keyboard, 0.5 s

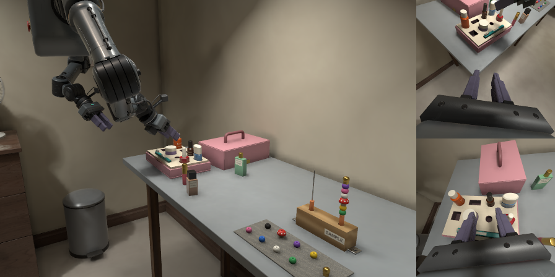R -143 311 1220, 53 66 53, 71 0 -71, 44. L -439 305 1358, 69 68 -26, -35 0 -94, 29. Base. Camera 453, 0 26 97, 100 1 0

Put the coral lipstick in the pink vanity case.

R> d16 f10 s112 k1 e8 j1
